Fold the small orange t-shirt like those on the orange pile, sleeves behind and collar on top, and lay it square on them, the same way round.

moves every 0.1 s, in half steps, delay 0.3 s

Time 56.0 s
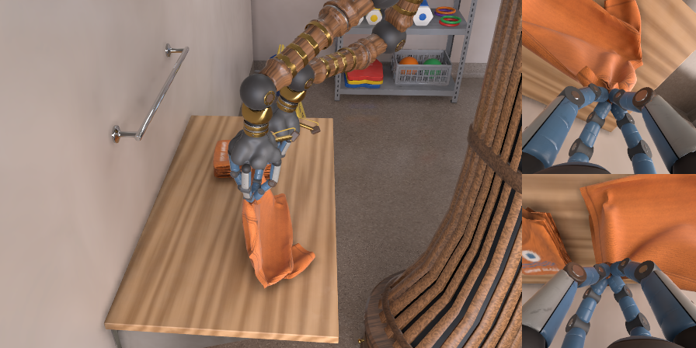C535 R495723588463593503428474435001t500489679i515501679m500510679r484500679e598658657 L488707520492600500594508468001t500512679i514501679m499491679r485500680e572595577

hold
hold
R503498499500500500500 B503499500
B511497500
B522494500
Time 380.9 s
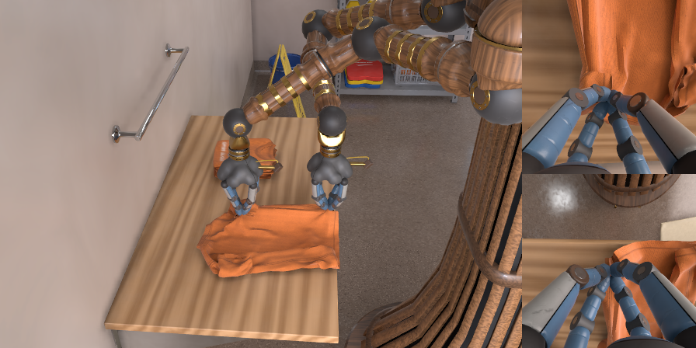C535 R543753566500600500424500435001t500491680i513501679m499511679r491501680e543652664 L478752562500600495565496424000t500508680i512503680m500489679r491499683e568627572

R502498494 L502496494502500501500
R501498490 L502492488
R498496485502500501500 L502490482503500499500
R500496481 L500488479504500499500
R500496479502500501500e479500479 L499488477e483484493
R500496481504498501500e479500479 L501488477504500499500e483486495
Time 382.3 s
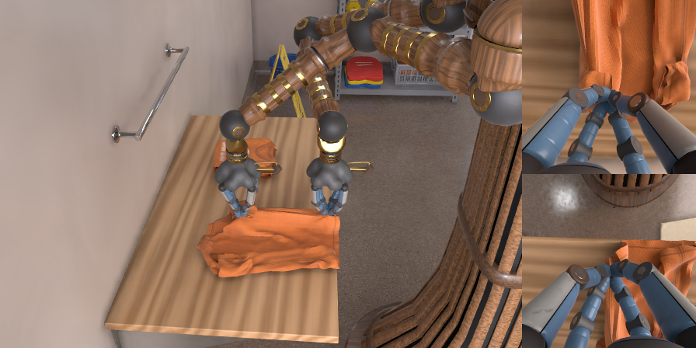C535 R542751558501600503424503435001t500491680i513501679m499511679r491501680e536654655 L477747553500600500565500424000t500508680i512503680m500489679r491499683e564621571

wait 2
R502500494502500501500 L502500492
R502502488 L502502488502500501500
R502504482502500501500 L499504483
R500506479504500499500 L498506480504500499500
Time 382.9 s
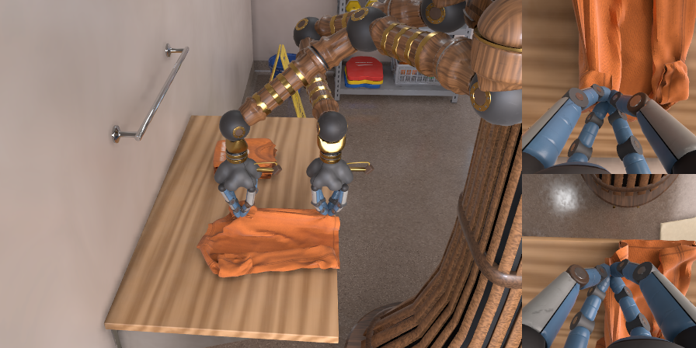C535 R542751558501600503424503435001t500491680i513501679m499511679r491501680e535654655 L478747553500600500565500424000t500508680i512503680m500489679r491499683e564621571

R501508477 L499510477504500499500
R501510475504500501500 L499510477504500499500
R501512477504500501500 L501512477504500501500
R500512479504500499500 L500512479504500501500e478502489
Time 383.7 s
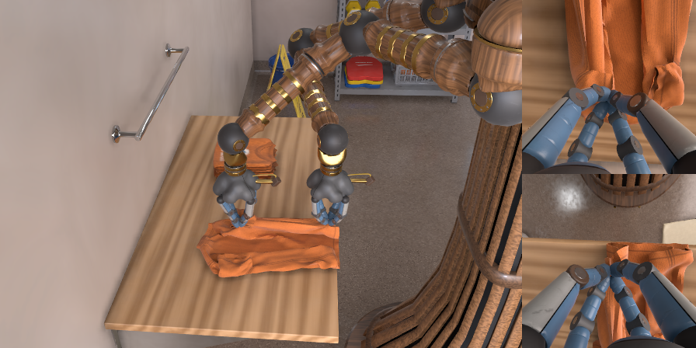C535 R542755550501600508424506435001t500491680i513501679m499511679r491501680e530660643 L476752545500600505565504424000t500508680i512503680m500489679r491499683e558622568

R502518488 L500520485504500501500
R501518490502500501500 L500520487504500501500
R500516492504500501500 L500520487504500499500
R502516492 L500518492
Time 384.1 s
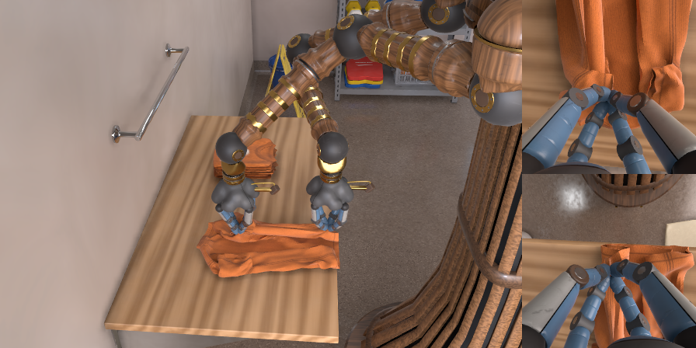C535 R541760548501599511424508435001t500491680i513501679m499512679r491501680e529663639 L476757542501600508565506424000t500508680i512503680m500489679r491499683e555625566

R502512494502500501500 L500514494
R503508499e496498492 L502510494502500501500
R503504499
hold
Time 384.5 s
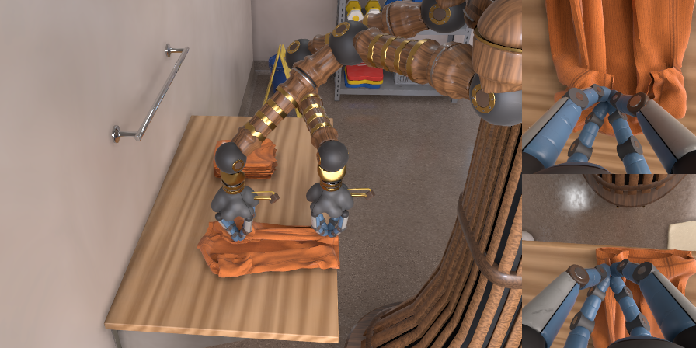C535 R541763546501599513424509436001t500491680i513501679m499512679r491501680e529665636 L476760541501599510565507424000t500508680i512503680m500489679r491499683e553628564

hold
hold
L502504501497500501500
L502510501493500502500
R503498499503500499500 L501514503491500501500
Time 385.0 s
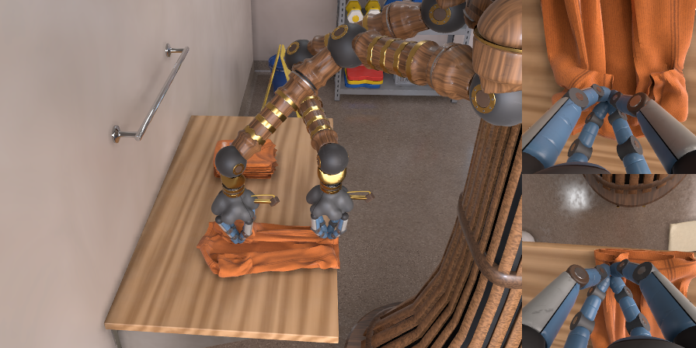C535 R541764547501599513424509436001t500491680i513501679m499512679r491501680e528665635 L476761540501599511565507424000t500508680i512503680m500489679r491499683e552628564

L501514503489500501500e506518500
L502514501489500501500
L502512501491500501500
hold
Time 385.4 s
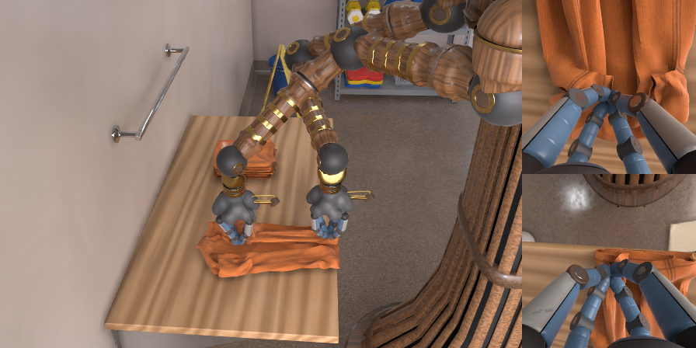C535 R541764547501599514424510436001t500491680i513501679m499512679r491501680e528665635 L476764541501600505565504424000t500508680i512503680m500489679r491499683e555631565

hold
hold
hold
L501500498t500478485i467497477m500530478r538501475
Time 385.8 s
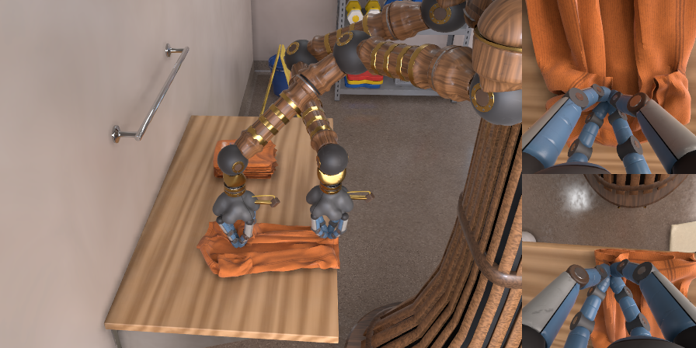C535 R541764547501599514424510436001t500491680i513501679m499512679r491501680e528665635 L476766541500600500565500424000t500508680i512503680m500489679r491499683e556633565

L500500500t500501494i498497494m500503492r511501490
L498500499t500531500i530496501m500471499r477501497
L496500499t500541500i536496501m500455504r456501497
Lt500535502i535497500m500462503r456501499
L499498497t500517499i530499497m500478500r473500499
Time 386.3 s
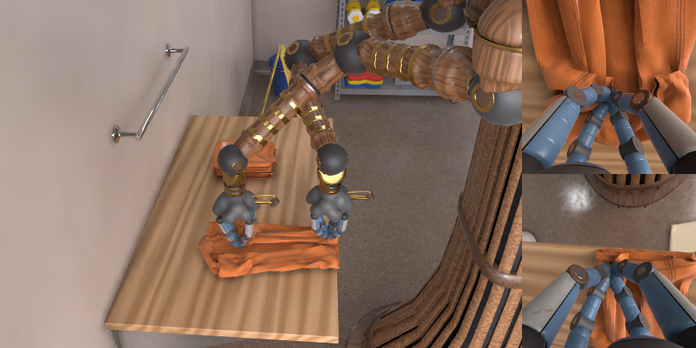C535 R541764547501599514424510436001t500491680i513501679m499512679r491501680e528665635 L475766541500600500565500424031t500526679i525501679m500476677r484500679e556633565

L498500499i523499497m500489498r490500499
L496500499i517500498m499492499
L496498499
L496498499t500496499i500501501m499502500r504500499
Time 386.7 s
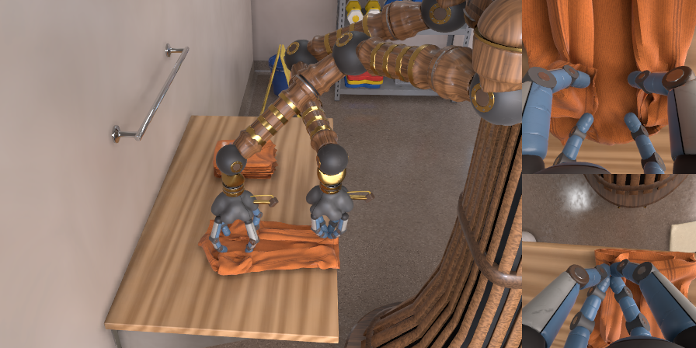C535 R541764547501599514424510436001t500491680i513501679m499512679r491501680e528665635 L474766541500600500565500424085t500552679i558499677m501447678r448500679e556634565

Lt500491498i486501501m500513499r512500497
L498500499t500485496i476500498m500522495r520500494
L498498499t500486495i475500496m500522494r521500493
L498498499t500510502i499500503m500492503r488500503
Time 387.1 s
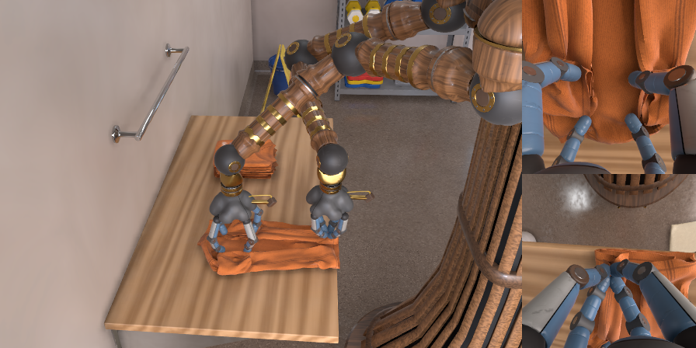C535 R541764547501599514424510436001t500491680i513501679m499512679r491501680e528665635 L473766542500600500565500424074t500545677i557500677m500451677r456500677e555634565

L498498499t500515504i509500505
L498498499i512500505
L498498499i508500502
L498500499
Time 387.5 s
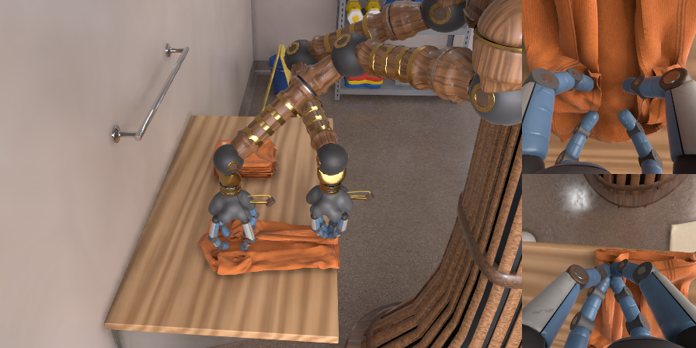C535 R541764547501599514424510436001t500491680i513501679m499512679r491501680e528665635 L472766542500600500565500424080t500550678i550500679m500451678r451500678e554634564

L498500499m500498500
L498500499i501500500
L498500499
L496500499i499500499
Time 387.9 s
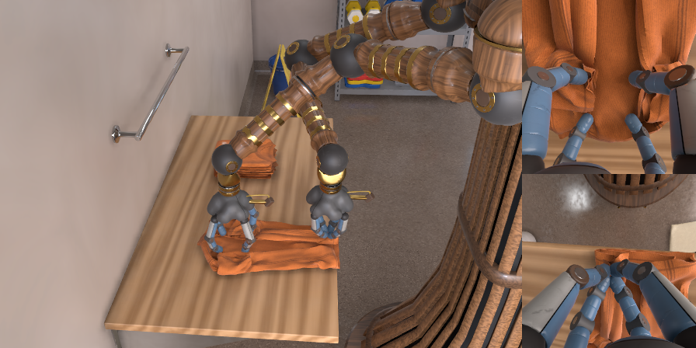C535 R541764547501599514424510436001t500491680i513501679m499512679r491501680e528665635 L471766542500600500565500424084t500552679i555500680m500448679r448500679e554635564

L496498499
L496498499i498499499
L498500499i498499499
L498500499i497499499
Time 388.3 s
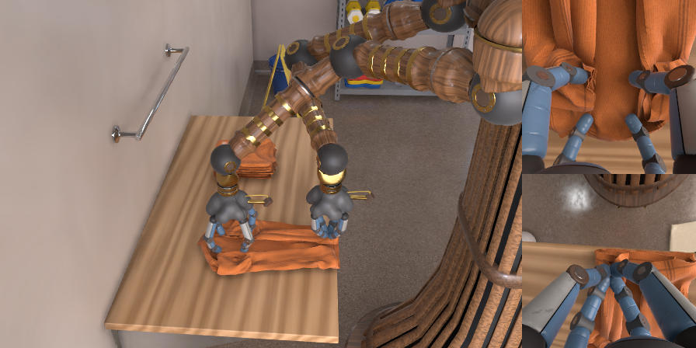C535 R541764547501599514424510436001t500491680i513501679m499512679r491501680e528665635 L471766542500600500565500424085t500552679i555501679m500448679r448500679e553635563

L496500499
hold
L496500499i498499500
L496500499
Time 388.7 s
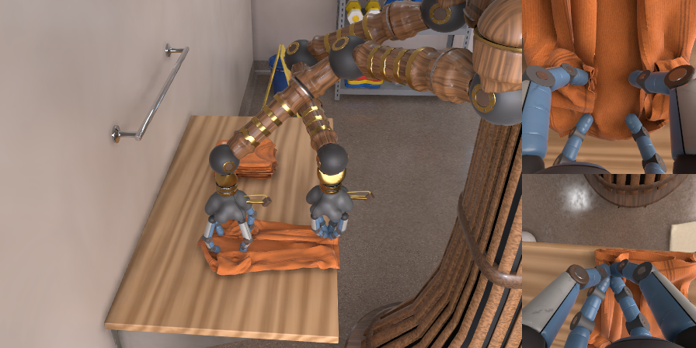C535 R541764547501599514424510436001t500491680i513501679m499512679r491501680e528665635 L469767543500600500565500424085t500552679i553500679m500448679r448500679e553636563

Li497499500m501500500
Li497498500m501500500
Lm500501500
Lm499500500
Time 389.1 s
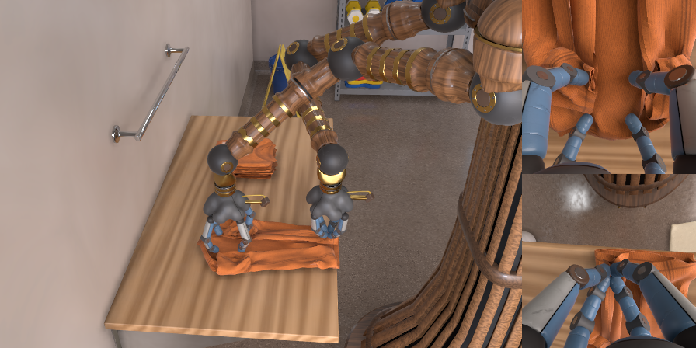C535 R541764547501599514424510436001t500491680i513501679m499512679r491501680e528665635 L469767543500600500565500424085t500552679i552500679m500448679r448500679e552636562

hold
Rt500522484i469499477m501470477r532499475 L501498498t500495500i495500500m500505500r505500500
Rt500504493i489499489m501490489r510499489 L501496498
Rt500485499i513499498m501514498r484499498 L501490498t500495500i495500500m500505500r505500500
Rt500479501i521499500m501521500r475499500 L503486499t500497500i495500500m500504500r504500500
Rt500477502i524500503m501525503r474500502 L503482499t500491497i487500496m500512496r512500496
Ri514500502m500514502r485500501 L503478499t500483494i476500491m500524491r524500491
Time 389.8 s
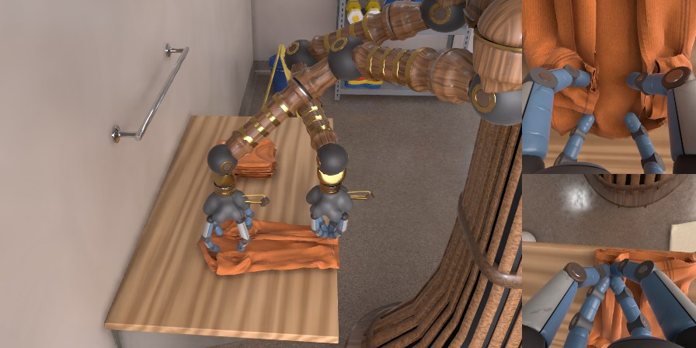C535 R541764547501599514424510436006t500487677i514500676m499513676r488500677e528665635 L469766543500600500565500424075t500547679i549500679m500453679r452500679e552636563

Rt500495500i504500501 L501474498t500484494i477500491m500523491r523500491
Rm500500501 L501472498t500508503i509500504m500490504r490500504
Rr500500501 L503470499
R501496498 L503468499e496480501
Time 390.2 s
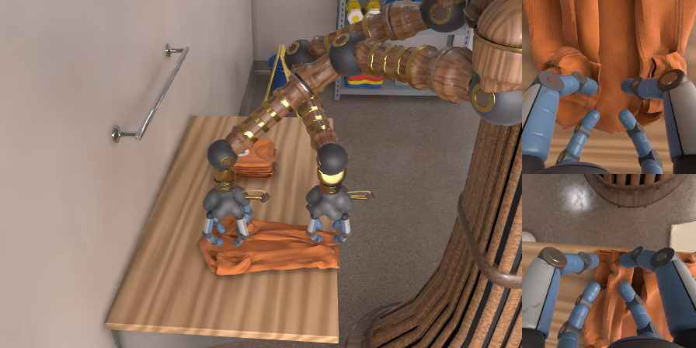C535 R541764547501599514424510436051t500465679i535500679m500535678r465500678e528665635 L469761543500600500565500424035t500530673i526500671m500475671r475500671e553633564

R503494499 L503468497r494500502
R503492499 L503470497
R503488499 L503474499
R501482498 L501474498
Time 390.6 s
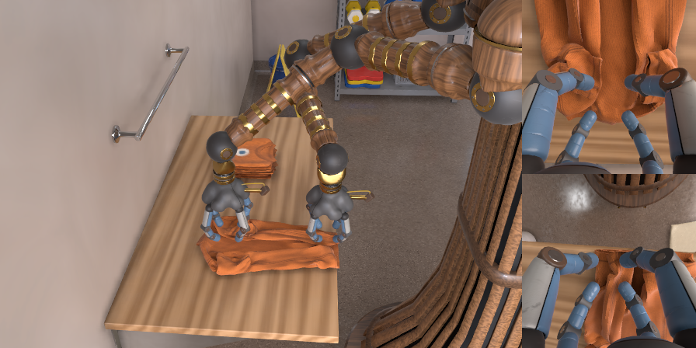C535 R541763547501599514424510436050t500465679i535500679m500535679r465500679e528664635 L469754543500600500565500424070t500545679i544500679m500456679r456500679e554628565

R501476498 L501476498
R501470498 L503480499
R503464497 L503482499
R503458497 L501482496
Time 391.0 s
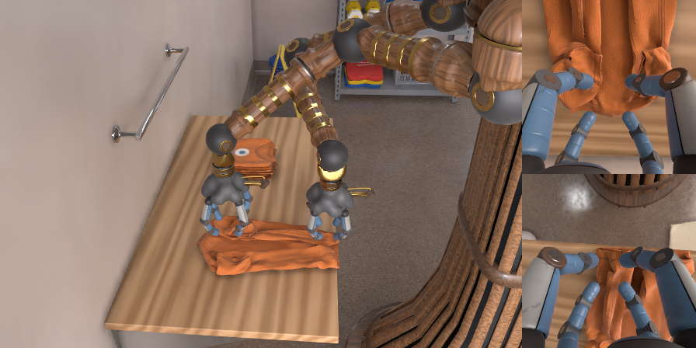C535 R541759547501599514424510436050t500465679i535500679m500535679r465500679e527663635 L469749543500600500565500424070t500545679i544500679m500455679r455500679e555625566

R501464498 L501484496
R503482499500500500500
hold
R501500498
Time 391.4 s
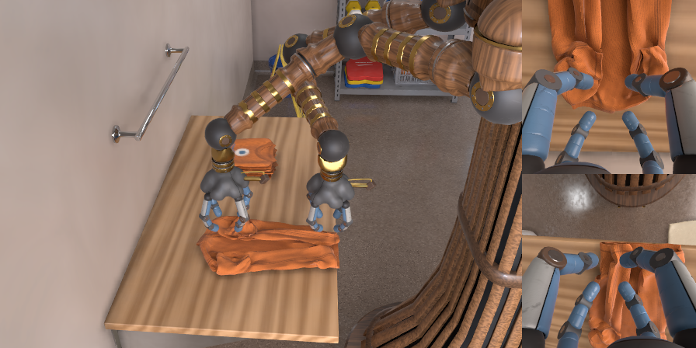C535 R541752547501599514424510436050t500465679i535500679m500535679r465500679e526660636 L469746542500600500565500424070t500545679i544500679m500455679r455500679e556623567

hold
L503498499
Le489496494
R501500496
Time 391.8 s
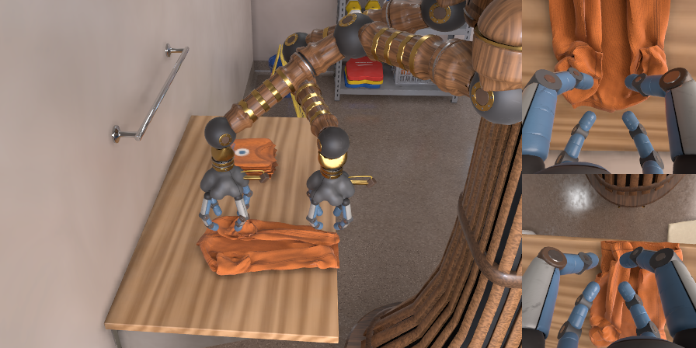C535 R541751547501599514424510436050t500465679i535500679m500535679r465500679e526659637 L469746543500600500565500424070t500545679i544500679m500455679r455500679e556623567

L503498499
hold
hold
hold
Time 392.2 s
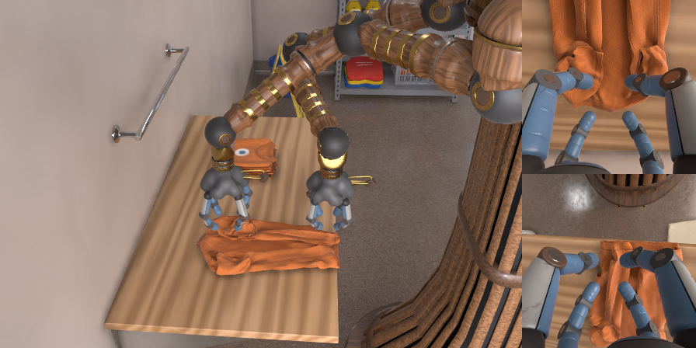C535 R541752546501599514424510436050t500465679i535500679m500535679r465500679e526659636 L469746543500600500565500424070t500545679i544500679m500455679r455500679e556622567

R497482522496500501500 L506486475t500495500i495500500m500505500r505500500
R490464545489500501500 L511474453t500490500m500510500
R485458554487500500500 L512472447t500495500i495500500m500505500r505500500
R485460554489500501500e536452587 L511474451t500495500i495500500m500505500r505500500
R480462550489500501500 L507480456t500499500i498500500m500501500r502500500e487490494
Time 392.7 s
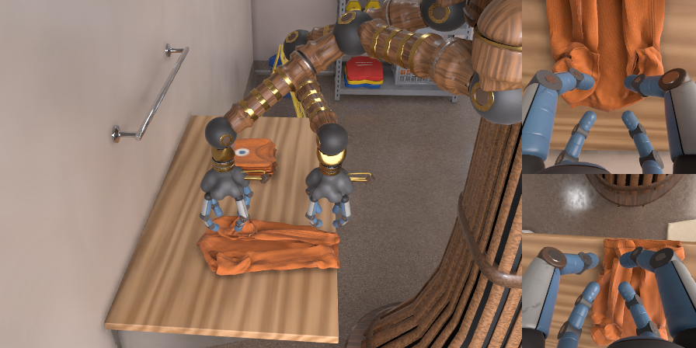C535 R540748551501599510424507435050t500465679i535500679m500535679r465500679e529656644 L470744538500600500565500424060t500540679i541500679m500460679r459500679e556620567

R477464547489500501500 L506488462t500495498i493500497m500508497r507500497e486492491
R475466547491500501500 L505492470498498499500t500499500i497500500m500502500r503500500e487496494
R475468547492500500500 L506496475t500497499i494500498m500505498r506500498
R473470546492500500500 L507502479500500500500t500493497i489500496m500510496r511500496
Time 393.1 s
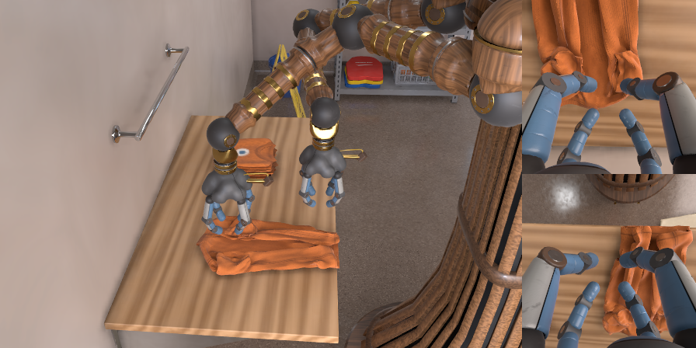C535 R535740562500600501424501435050t500465679i535500679m500535679r465500679e538646662 L471740529500600501565501424051t500535678i536500678m500465678r464500678e554617566

R467466546493500502500e545450550 L502496482t500501501i501500501m500498501r499500501
R465472544494500500500 L504500480
R460472542494500500500 L503500482
R458474541494500500500 L503502484
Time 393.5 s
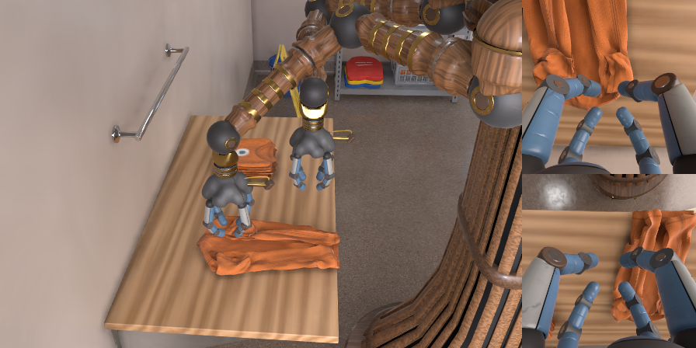C535 R529733573500600495424496435050t500465679i535500679m500535679r465500679e548637675 L472739525500600500565500424039t500530677i528500676m500472676r472500676e553616565

R457474543494500500500 L502500488
R456476539493500502500 L503502490
R461478532493500502500 L502502492
R469484524 L502502494
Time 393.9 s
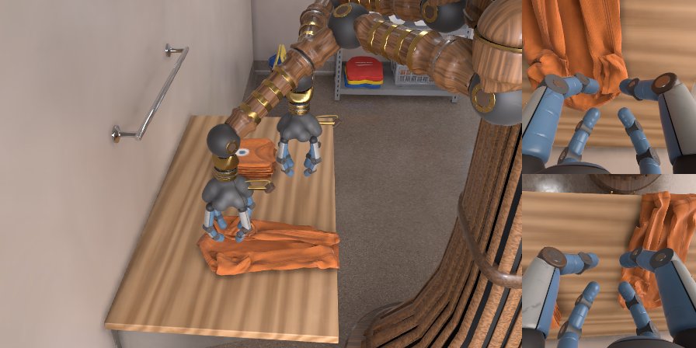C535 R519727582500599490424493435050t500465679i535500679m500535679r465500679e556630682 L472740522500600500565500424050t500535679i534500679m500466679r466500679e552616565

R478490516
R490494505 L503500499
R498498499500502500500
hold
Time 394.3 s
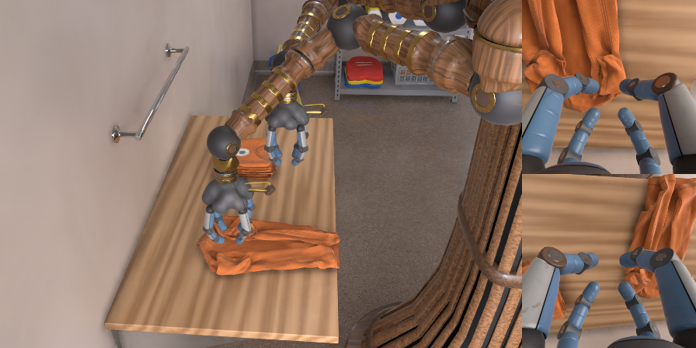C535 R511724588499599487424491435050t500465679i535500679m500535679r465500679e560627685 L472740521500600500565500424050t500535679i534500679m500466679r466500679e551617564

R503498499
hold
hold
L500504500t500495500i495500500m500504500r505500500
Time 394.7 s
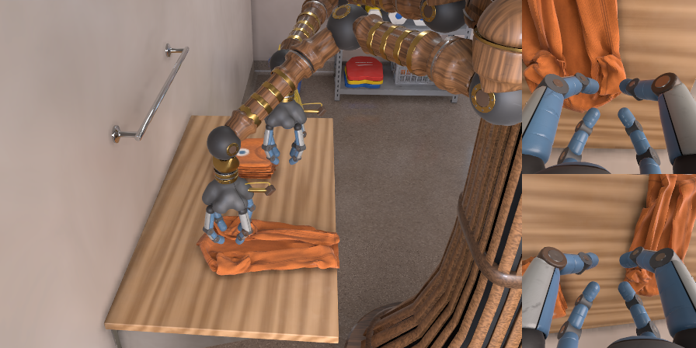C535 R511724588499599486424491436050t500465679i535500679m500535679r465500679e561627685 L472740521500600500565500424050t500535679i534500679m500466679r466500679e551617565

L497512503502500501500
L496520507504500499500t500495500m500505500r505500500
L494524511506500500500t500497499i496500499m500503499r504500499
L496530511506500500500t500494497i491500496m500509496r509500496
L497532510506500500500t500500501i500499500m500501500r500500501
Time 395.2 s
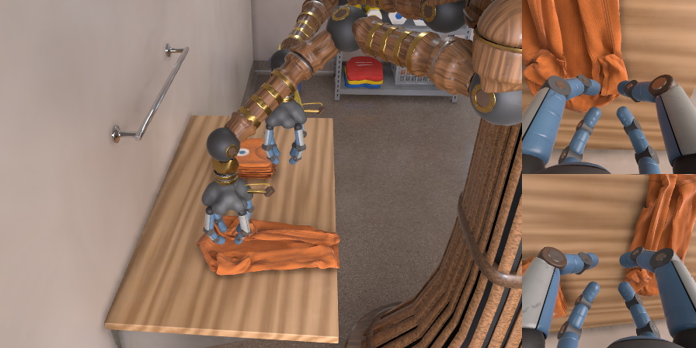C535 R511724588499599486424491436050t500465679i535500679m500535679r465500679e561627685 L471743522500600501565501424041t500530679i530500679m500469679r470500679e550619564

L496532507508500500500t500502501i502500501r498500501
L496532507508500500500i504500502e474516481
L499534502506500500500
L500534500506500500500r499500500
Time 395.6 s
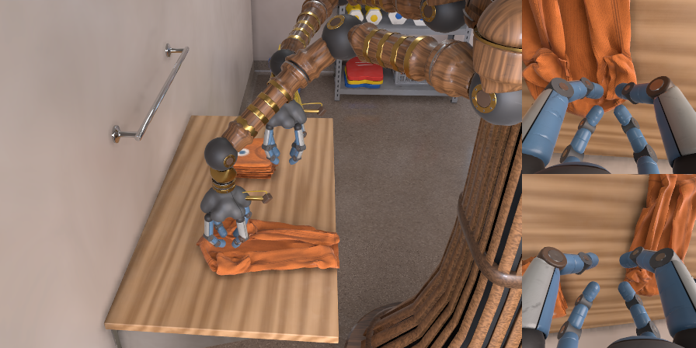C535 R511724588499599486424491436050t500465679i535500679m500535679r465500679e561627685 L470751525500600507565505424037t500528679i528500678m500472678r472500679e547623562

L503534499
L503532499
L503532499
L503530499
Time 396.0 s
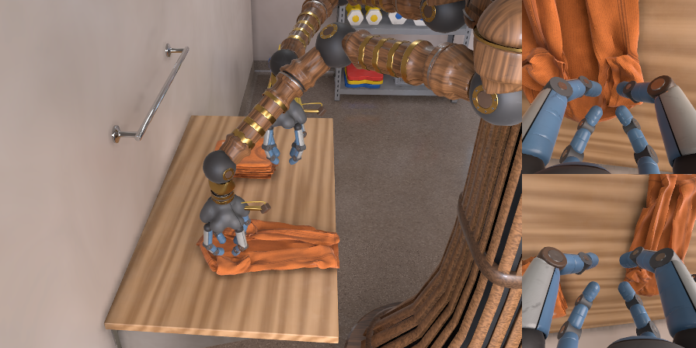C535 R511724588499599486424491436050t500465679i535500679m500535679r465500679e561627685 L469758526501599510565507425038t500529679i528500679m500472678r472500679e544627559

L503524499e494514492
L501516496
L501506496
hold
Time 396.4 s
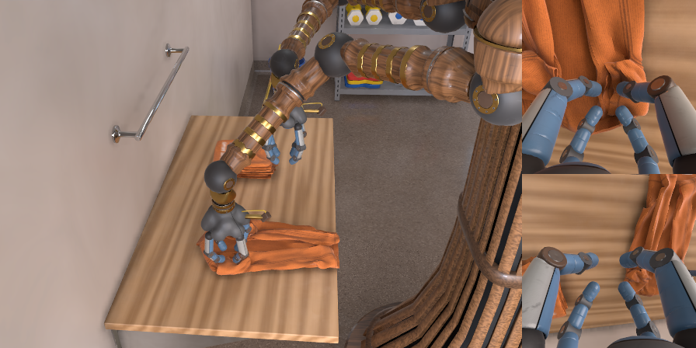C535 R511724588499599486424491436050t500465679i535500679m500535679r465500679e561627685 L470765526501599510565507425038t500529679i528500679m500472678r471500679e543632557

hold
hold
L503500499
hold
L503502499
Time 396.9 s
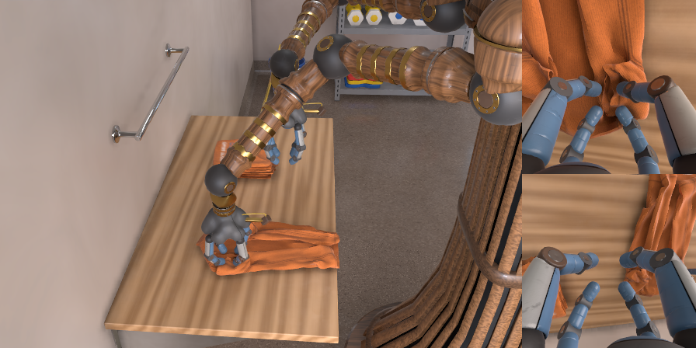C535 R511724588499599486424491436050t500465679i535500679m500535679r465500679e561627685 L470766526501599510565507425038t500529679i528500679m500472678r471500679e543632557

hold
L503502499
L501502498
L501502498
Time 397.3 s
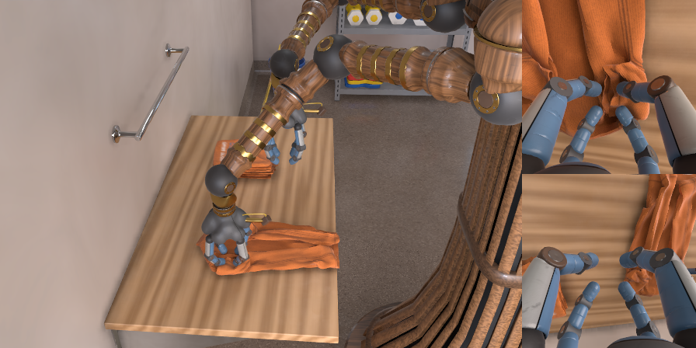C535 R511724588499599486424491436050t500465679i535500679m500535679r465500679e561627685 L470766526501599510565507425038t500529679i528500679m500472678r471500679e543633557

L503502499
hold
Lr499500501
hold
hold
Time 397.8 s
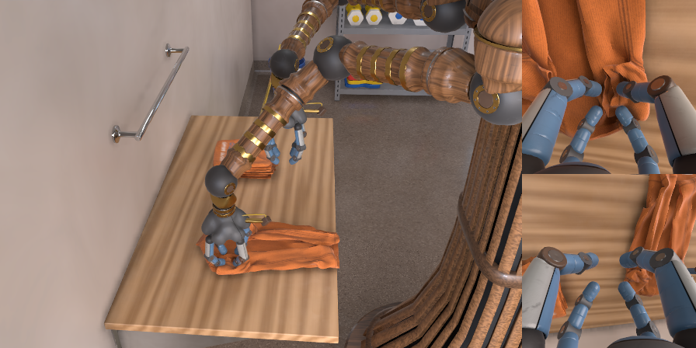C535 R511724588499599486424491436050t500465679i535500679m500535679r465500679e561627685 L470767526501599510565507425038t500529679i528500679m500472678r472500679e543633557

L501502498t500496500i496500500m500504500r504500500
Lr505500500
L499502497t500496500i495500500m500504500
Lt500496500i495500500m500504500r504500500
L499502497t500496500i495500500m500504500r504500500
L499502497t500496500i495500500m500504500r504500500
L499502497t500496500i494500500m500505500r504500500
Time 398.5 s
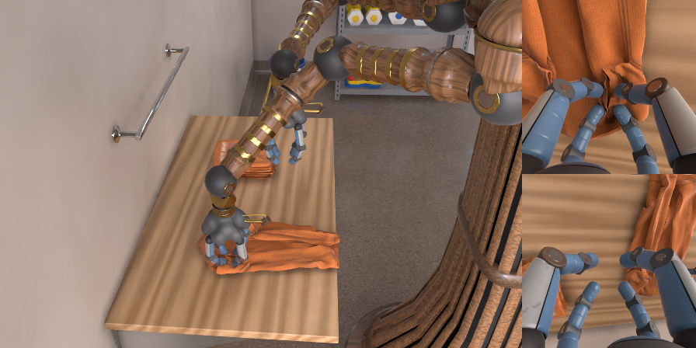C535 R511724588499599486424491436050t500465679i535500679m500535679r465500679e561627685 L469767526501600510565507425028t500524679i524500679m500476679r477500678e543633557

L499502497t500496500i494500499m500505500r504500500
L499502497t500495500i494500499m500505500r504500500
L499502497t500495500i494500499m500505500r504500500
L499502497t500495500i494500500m500506500r505500500
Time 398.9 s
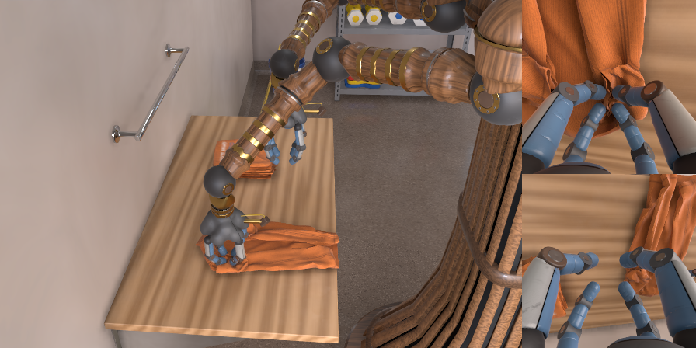C535 R511724588499599486424491436050t500465679i535500679m500535679r465500679e561627685 L468767526501600510565507425018t500519679i518500679m500481679r482500679e542634556

L499502497t500494500i494500500m500506500r505500500
L497502497t500500499i492500499m500507499r506500500
Li490500498m500509498r502500499
L499504497i496500497m500511499
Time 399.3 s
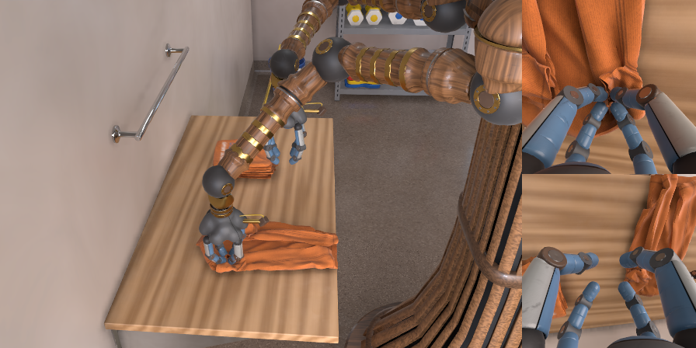C535 R511724588499599486424491436050t500465679i535500679m500535679r465500679e561627685 L468767526501600510565507425012t500515680i515500681m500484680r484500680e542634556

Lt500492497i488500493m500511494r510499495
L499502496t500483492i475499484m500524484r523499487
Lt500476485i464499474m500534472r534499476
Lt500475484i461500471m500538470r537500474
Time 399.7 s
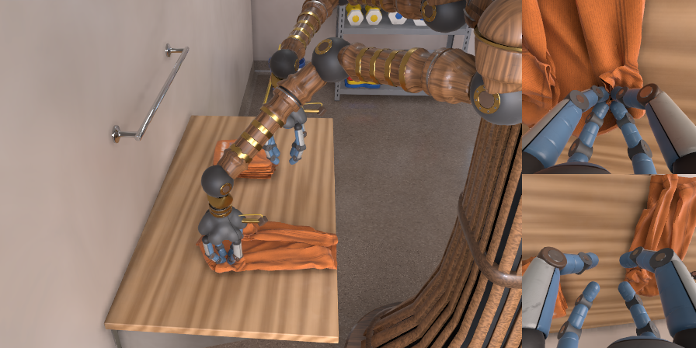C535 R511724588499599486424491436050t500465679i535500679m500535679r465500679e561627685 L467767526501599510565507425010t500517679i513501681m500487683r485501680e542634556

Lt500475484r536500474
hold
Lt500476484
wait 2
L501496496
L501488496
L501480498497500501500
L501474498
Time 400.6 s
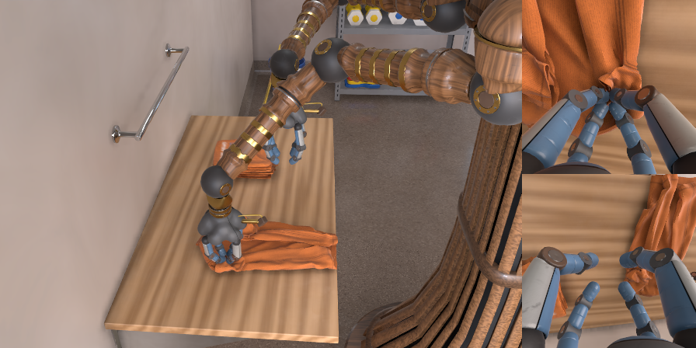C535 R511724588499599486424491436050t500465679i535500679m500535679r465500679e561627685 L467767526501599510565507425007t500514679i512500680m500487681r487500679e542634556

L502470501497500501500
L502468501496500501500
L501468504e505486506
L500468506496500499500e505482506
